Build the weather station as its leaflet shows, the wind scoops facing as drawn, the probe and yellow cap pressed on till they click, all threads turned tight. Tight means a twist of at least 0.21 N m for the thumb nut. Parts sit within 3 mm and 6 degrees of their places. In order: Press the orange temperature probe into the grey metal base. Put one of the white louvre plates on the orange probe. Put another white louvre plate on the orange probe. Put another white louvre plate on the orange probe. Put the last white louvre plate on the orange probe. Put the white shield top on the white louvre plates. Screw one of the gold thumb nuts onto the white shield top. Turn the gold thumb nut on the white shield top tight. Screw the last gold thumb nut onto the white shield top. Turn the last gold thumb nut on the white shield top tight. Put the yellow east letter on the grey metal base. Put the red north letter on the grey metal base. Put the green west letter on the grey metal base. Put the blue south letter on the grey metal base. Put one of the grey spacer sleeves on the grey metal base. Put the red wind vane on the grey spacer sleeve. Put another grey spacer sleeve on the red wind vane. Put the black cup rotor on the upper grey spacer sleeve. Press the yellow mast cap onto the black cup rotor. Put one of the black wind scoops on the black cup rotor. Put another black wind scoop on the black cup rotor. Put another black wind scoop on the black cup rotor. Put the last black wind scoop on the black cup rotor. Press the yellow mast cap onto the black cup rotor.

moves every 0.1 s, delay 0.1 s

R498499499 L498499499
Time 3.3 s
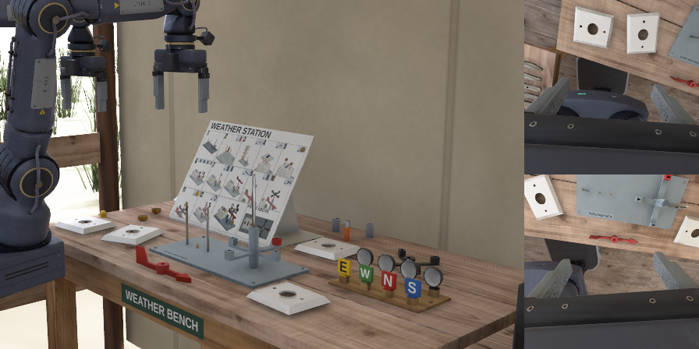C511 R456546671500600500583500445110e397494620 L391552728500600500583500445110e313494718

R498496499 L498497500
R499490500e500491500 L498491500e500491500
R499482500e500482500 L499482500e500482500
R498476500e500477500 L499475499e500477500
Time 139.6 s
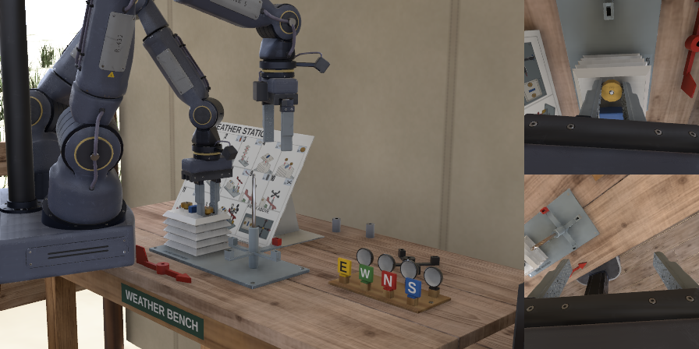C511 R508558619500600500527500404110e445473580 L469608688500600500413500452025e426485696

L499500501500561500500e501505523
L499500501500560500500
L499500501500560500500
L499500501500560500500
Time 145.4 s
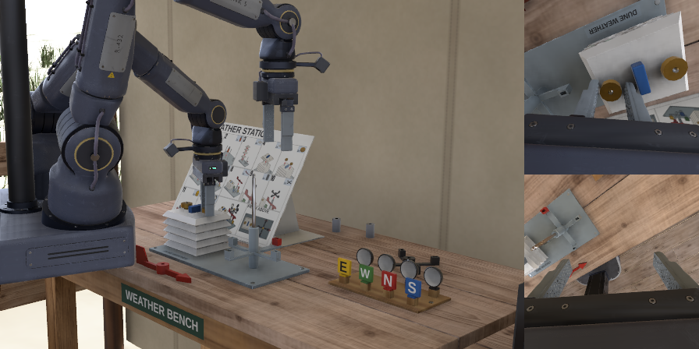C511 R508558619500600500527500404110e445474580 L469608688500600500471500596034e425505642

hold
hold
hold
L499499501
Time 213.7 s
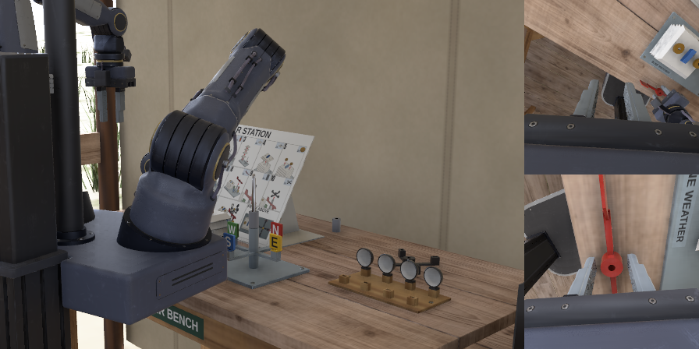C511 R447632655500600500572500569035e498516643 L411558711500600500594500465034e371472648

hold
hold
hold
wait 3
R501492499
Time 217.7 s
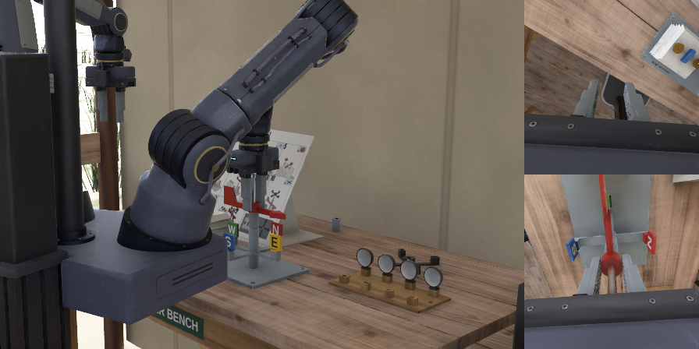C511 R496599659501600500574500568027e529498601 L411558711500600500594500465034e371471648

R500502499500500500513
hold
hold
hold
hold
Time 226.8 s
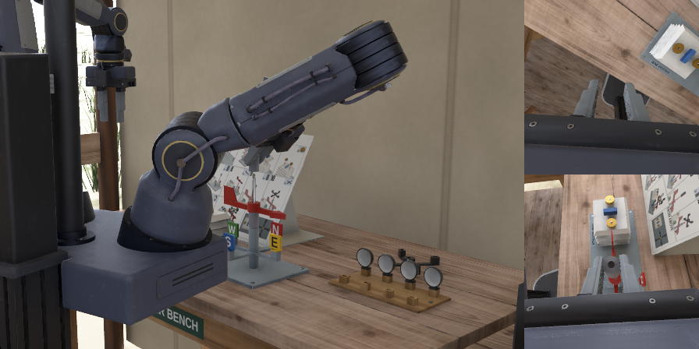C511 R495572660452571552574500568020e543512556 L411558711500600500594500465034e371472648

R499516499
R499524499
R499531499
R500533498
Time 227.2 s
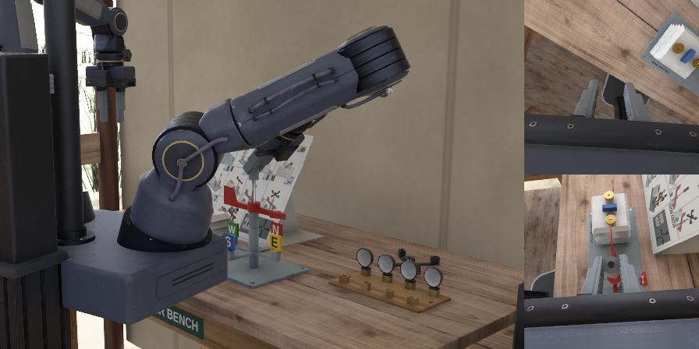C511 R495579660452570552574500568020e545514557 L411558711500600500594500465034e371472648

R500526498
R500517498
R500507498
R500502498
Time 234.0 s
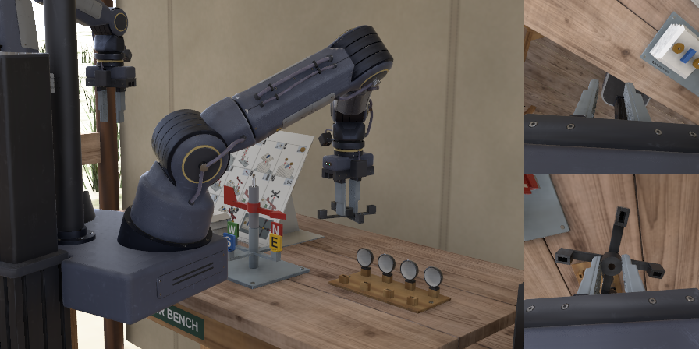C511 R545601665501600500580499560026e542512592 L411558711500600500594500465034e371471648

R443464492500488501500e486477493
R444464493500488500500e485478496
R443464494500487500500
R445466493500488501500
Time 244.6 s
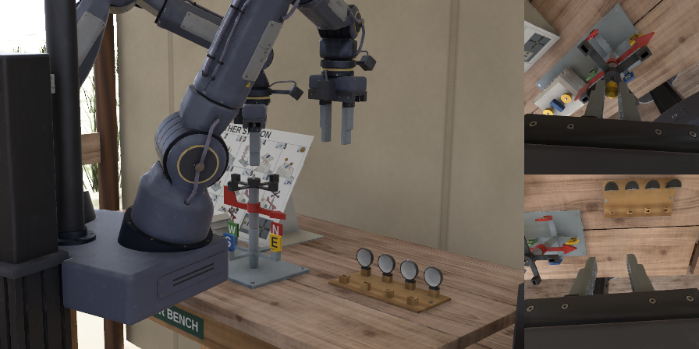C511 R537558630500600500571501430040e507476561 L497575658499600500497500400016e426482649

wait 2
L498499500
L498500500
L498502500
L498505500
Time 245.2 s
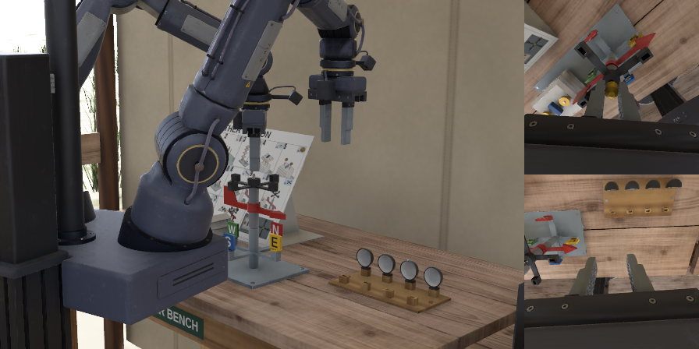C511 R537558630500600500572501430040e507476561 L497577658500600501496501400016e427482649

L498506500
L499506500
hold
L499501499
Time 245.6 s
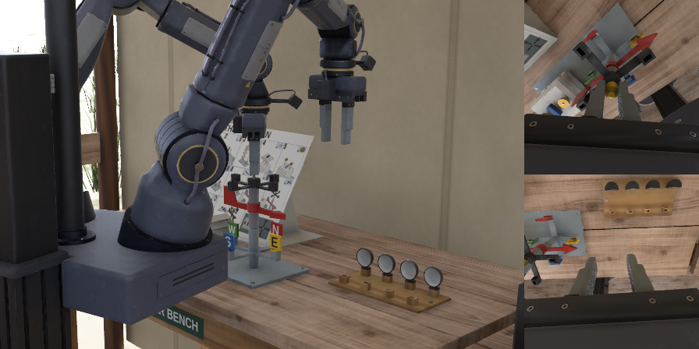C511 R537558630500600500572501430040e507476561 L497579658500600501496501400016e428483649

L499500499
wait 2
L499503500
L499506500
L499508500
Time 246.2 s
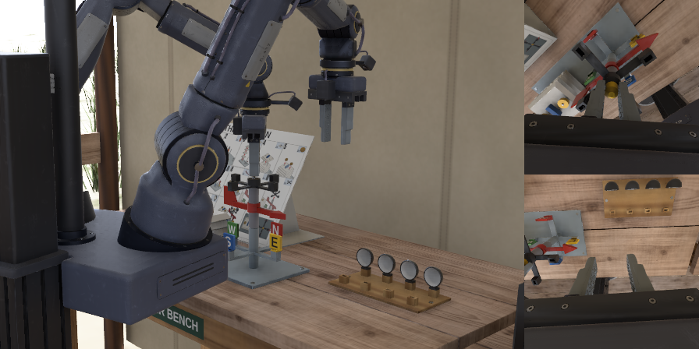C511 R537558630500600500572501430040e507476561 L497580658500600501496501400016e429483649

L499509500
L499512500
L499515500
hold
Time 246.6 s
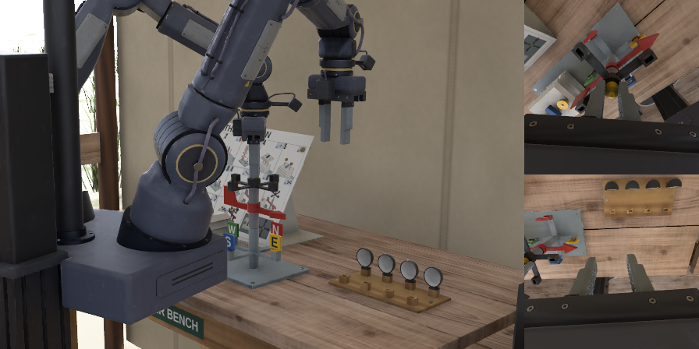C511 R537557630500600500572500430040e508476561 L497580658500600501496501400016e429483649

L499514500
hold
hold
L499509500
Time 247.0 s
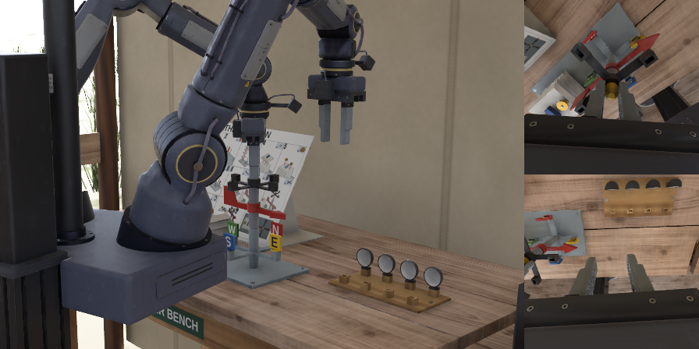C511 R537558630500600500572500430040e508476561 L497581658501600501496501400017e429483649

L499505500
L499501500
L499498500
L499497499
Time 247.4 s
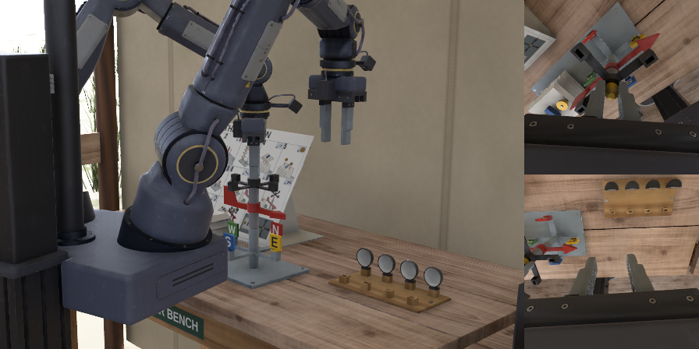C511 R537558630500600500571500430040e508477561 L497581658500600500496500400016e429483649

L499497499500500500500
hold
hold
L499497499499500500514
hold
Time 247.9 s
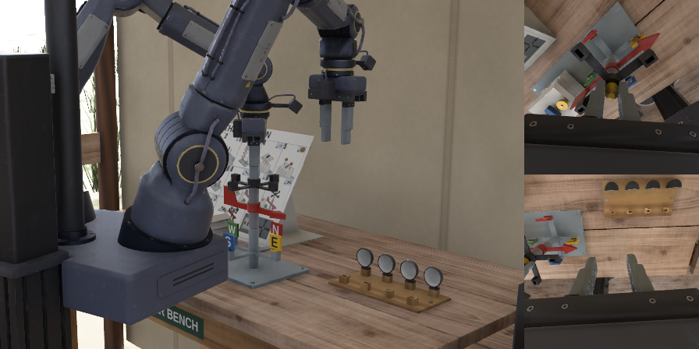C511 R537557630500600500572501430040e507476561 L497581658500600500496500400016e429483649

hold
hold
L498499500500500500500
hold
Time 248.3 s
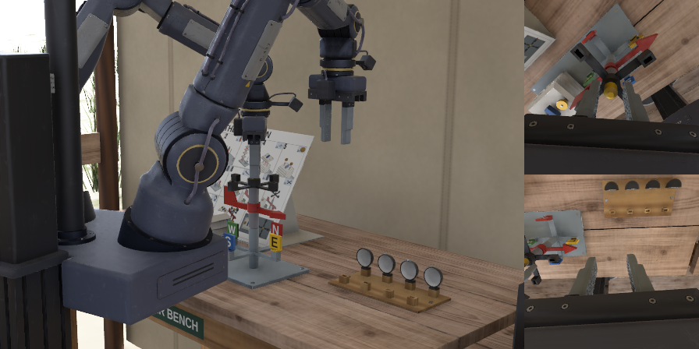C511 R537557630500600500571501430040e507476561 L497580658500600500496500400030e429483649

R500504501500496499500 L498496500
R503511504500490499500 L498489500
R509525508500478500500e526514508 L493480503500498500500
R515539514500465500500e540523513 L483472509500494500500
R519549517500456500500 L469473518500487500500
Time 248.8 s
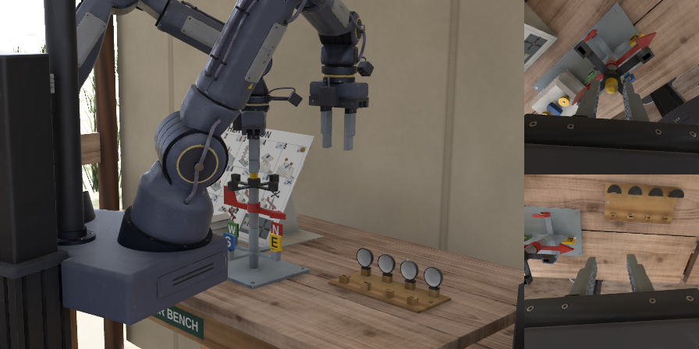C511 R539563632500600500581500442040e512479562 L496576659500600500497500400030e427482649

R520554519500451500500 L455480527500481500500
R521554519500450499500 L447489532500478500500
R522556519501449499500 L443491534500477500500
R521554518501451499500e538547519 L444492533500478500500
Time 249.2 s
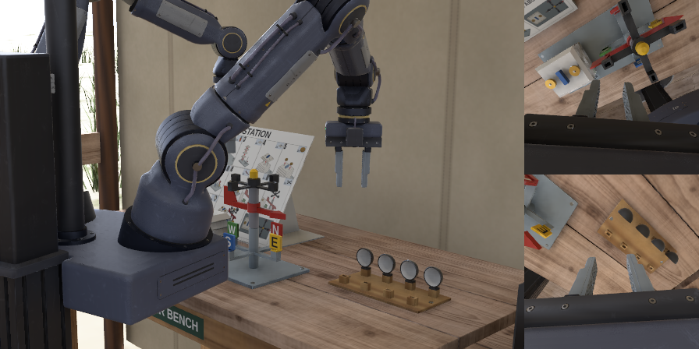C511 R548584639499600500600501505040e531493570 L480568669500600500521500402030e411475650

R520554517500454499500e534549518 L444491533500477501500
R516547514500464499500 L443491533500477501500
R508534508500479499500 L444491533500477501500
R502519502501491499500 L444491533500477500500
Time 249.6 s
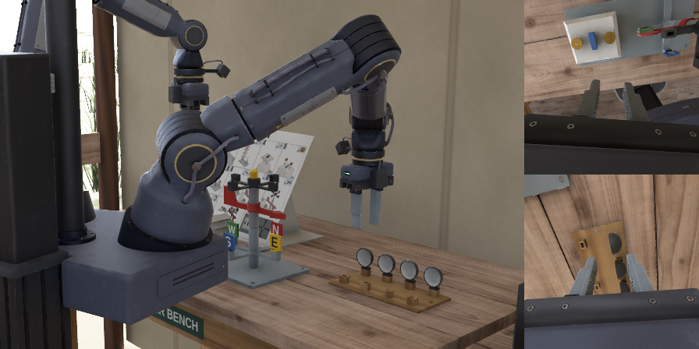C511 R556606646499600500578501563040e544511578 L457564682500600500551500414030e394471650

R500508500 L443491533500477500500
R500501500500500500500 L443492533500477501500
L445492532500477501500
L447492532501478501500
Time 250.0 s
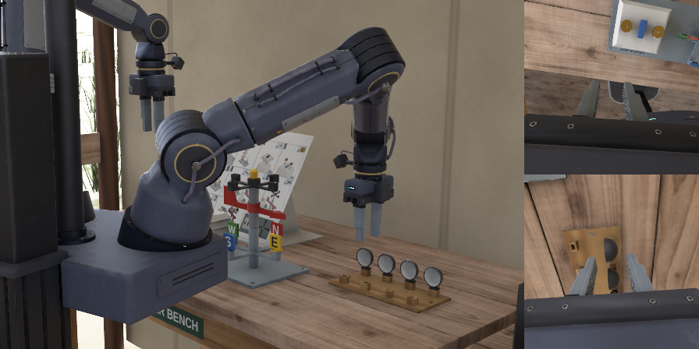C511 R557612647500600500573500569040e546515579 L435561696500600499576499435030e380471649

L451492530501480500500
R499499499 L459493524500483500500
L472495516500489500500
L485498508500494501500
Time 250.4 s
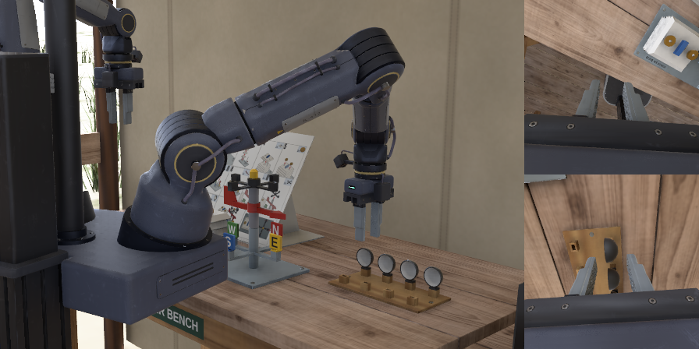C511 R557611647500600500573500568040e546515579 L415558708501600500592499460030e373471648

L494499503
hold
hold
hold
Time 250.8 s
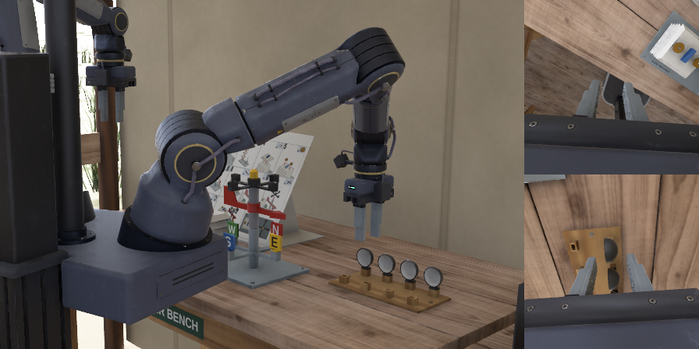C511 R557612647500600500573500568040e546515579 L411557711500600500594500465030e372471648

hold
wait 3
R498507499
R498516500
R499526500
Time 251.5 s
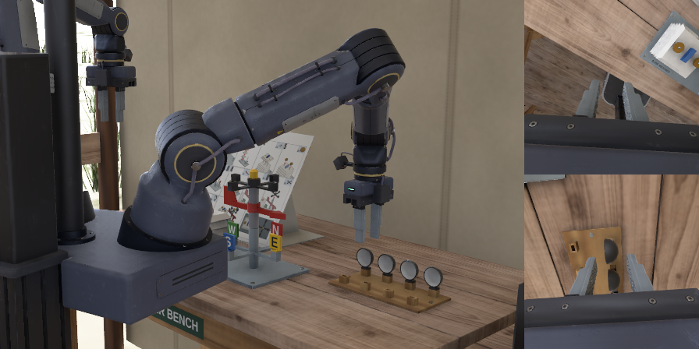C511 R557614647500600500573500568040e546515579 L411557711500600500594500465030e372471648

R500530500
R499527499
R499519499
R500509500
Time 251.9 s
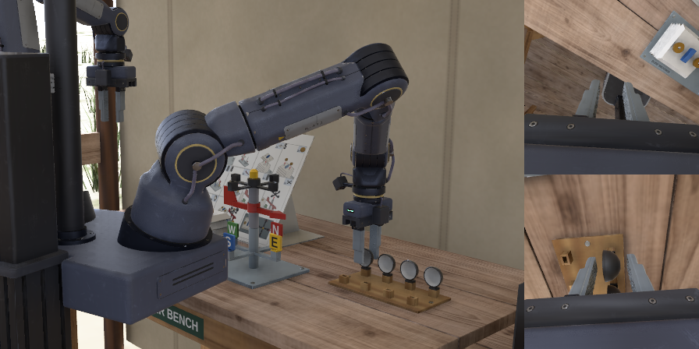C511 R557625647500600500573501568040e548521582 L411557711500600500594500465030e372471648

R499502500
hold
R499499499
R500499499500500500460
hold
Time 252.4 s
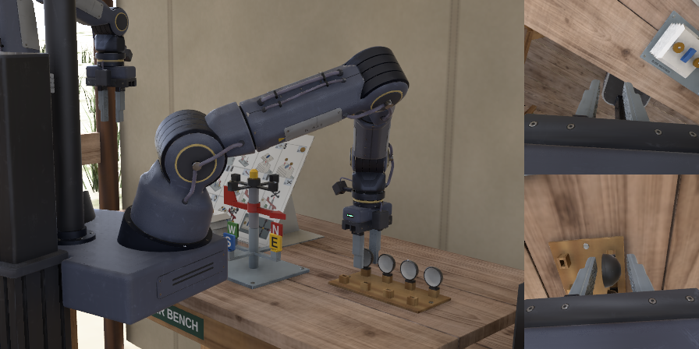C511 R556626647500600500573500568040e549523583 L411557711500600500594500465030e372471648

hold
hold
hold
hold
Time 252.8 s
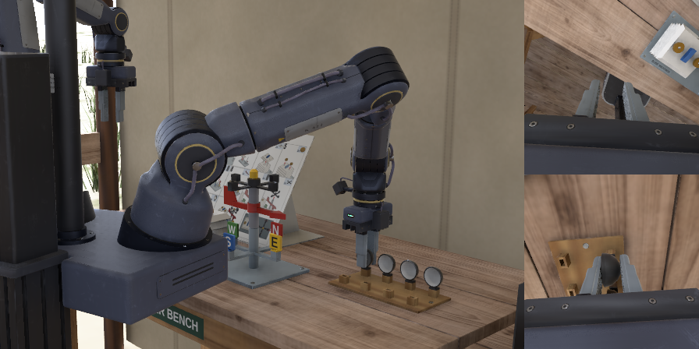C511 R557626647500600500573500568020e549523583 L411557711500600500594500465030e372471648

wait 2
R499492500e500498496
R498482500e498493495
R495470501e494483494
R488460503e490476495
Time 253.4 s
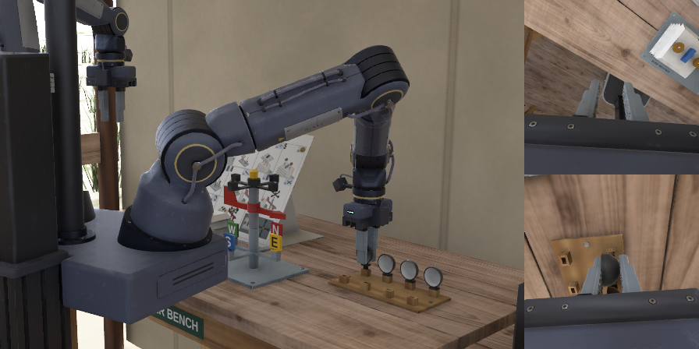C511 R557623647500600500573500568020e549522582 L411557711500600500594500465030e372471648

R476453507e487471497
R465451511500500500500e484470501
R458451513e482470505
R457452513e482473505
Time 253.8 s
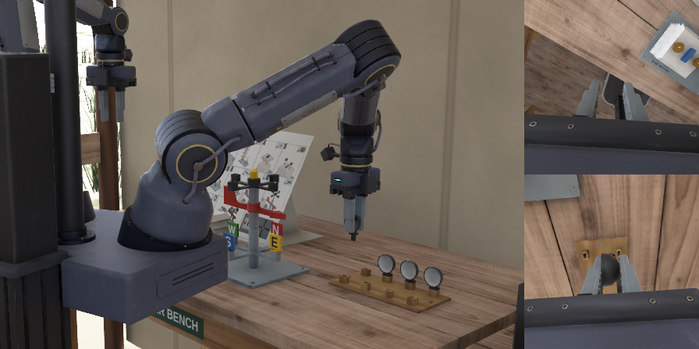C511 R548605650500600500573500568020e543510581 L411557711500600500594500465030e372471648

R455453514e482476506
R454456514e483479508
R451459515e483481511
R449461516e484484514
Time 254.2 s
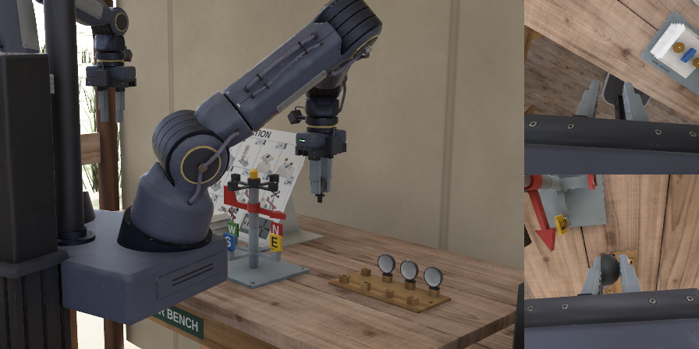C511 R530586656500600500573500568020e535499583 L411558711500600500594500465030e372471648

R445466517500500500500e485488519
R444473517e486492524
R441479518e485495529
R443486518e485499532
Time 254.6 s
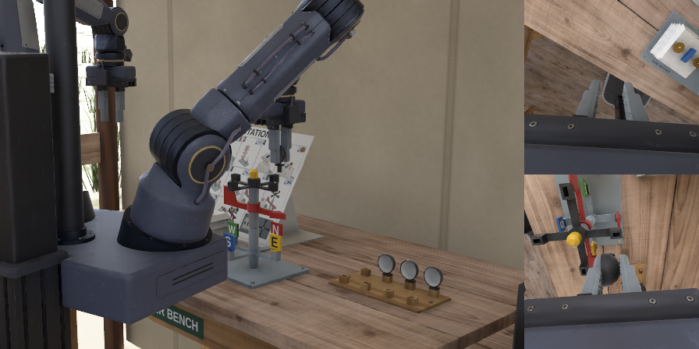C511 R507572663500600500573500568020e529493590 L411557711500600500594500465030e372471648

R451495515e488502530
R466503510
R482511505
R494514501
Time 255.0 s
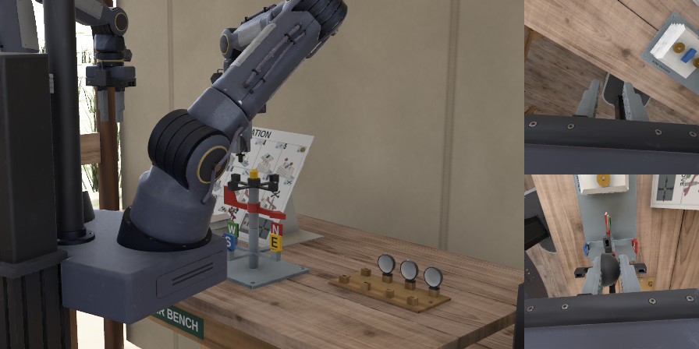C511 R488569669500600500573500568020e524494602 L411558711500600500594500465030e372471648

R500510499
hold
R500500499
hold
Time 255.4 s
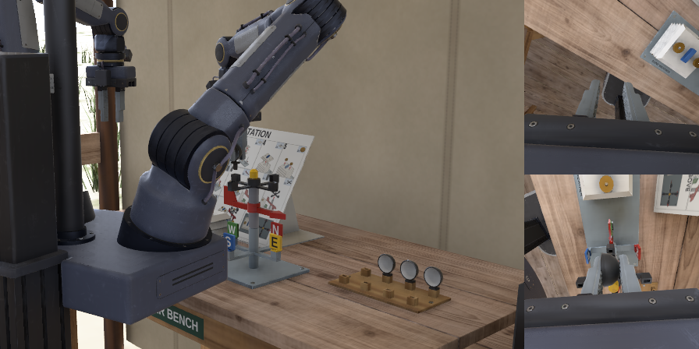C511 R486573670500600500573500568020e524495604 L411558711500600500594500465030e372471648

hold
hold
hold
R501500498
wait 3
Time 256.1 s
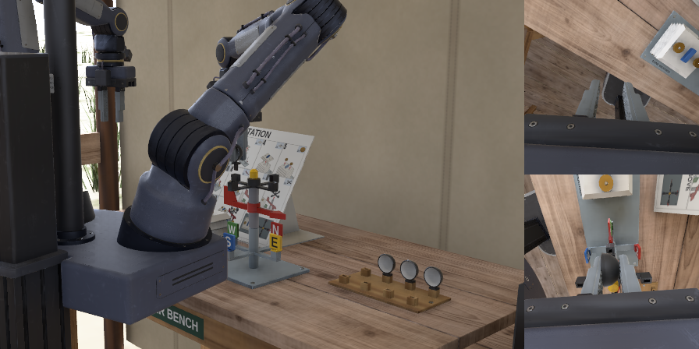C511 R487574670500600500573500568020e524495604 L411558711500600500594500465030e372471648

R499503499
R499507499
R500510499
R500510499
R500509499
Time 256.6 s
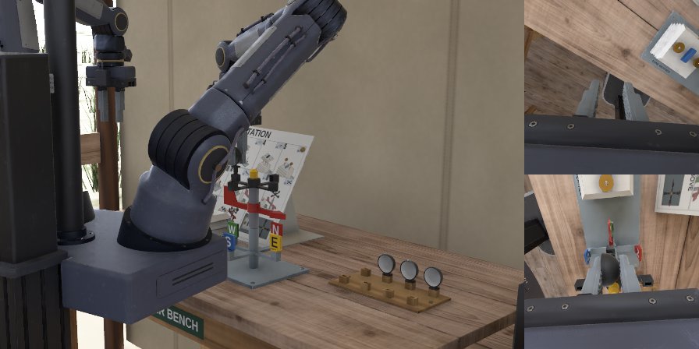C511 R486576670500600500573500568020e524496605 L411558711500600500594500465030e372471648

R500508499
R500505499
hold
hold
